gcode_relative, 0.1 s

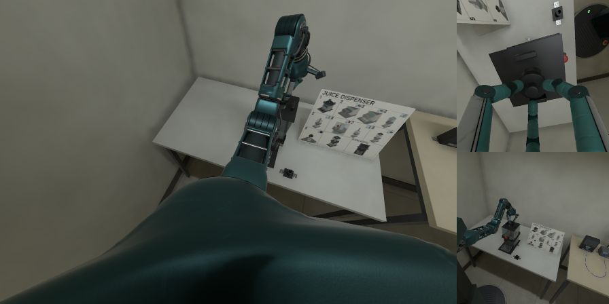R 564 -309 355, 1 1 -100, -28 96 1, 39, tips 0 -28 152, 24 14 153, -24 14 152. Base. Camera 94 -10 792, 47 -7 -88, -15 -99 0

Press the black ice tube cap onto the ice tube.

G91 G1 X0.0 Y0.0 Z0.0 A0.0 B0.0 C0.0 S39.0
